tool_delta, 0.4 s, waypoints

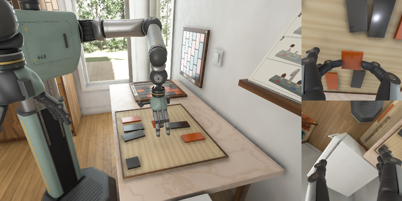R -268 230 315, 0 100 0, 51 0 86, 126, tips 0 -75 145, 23 74 147, 0 74 147, -23 74 147. L 34 454 686, 1 100 -1, -24 1 97, 42, tips 0 31 129, 23 -84 142, 0 -29 131, -23 -84 142. Base. Camera 520, 0 44 90, 100 0 0

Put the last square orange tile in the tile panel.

R500501500500500500500 L458591499500500500485t500489496i500506503m500518492r500505502 B500500500
